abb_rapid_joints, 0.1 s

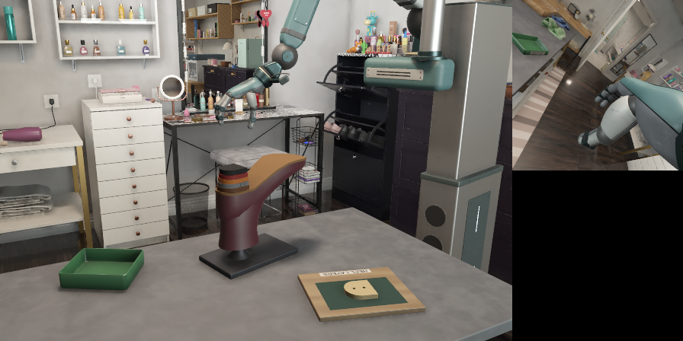R joints -60 44 114 -25 0, 339 504 253, 8 14 -99, 50 85 16, 70, tips 15 5 124, 21 89 125, 4 89 125. Torso joints 856. Base. Camera -730 1303 473, 75 -61 -26, -63 -77 -1
MoveAbsJ [-59.5,44.5,114.0,-24.9,0.0], vmax, fine, tool0;
g_MoveTo 69.7;
Set_thumb [15.0,4.6,124.2];
Set_index [21.1,89.4,125.2];
Set_middle [4.2,89.2,125.3];
Set_torso [856.0];
Set_base [0.0,0.0,0.0];

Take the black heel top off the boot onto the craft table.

MoveAbsJ [-64.8,45.7,108.8,-19.5,0.4], vmax, fine, tool0;
g_MoveTo 69.3;
Set_thumb [15.2,4.6,123.9];
Set_index [21.1,89.5,125.1];
Set_middle [4.1,89.1,125.3];
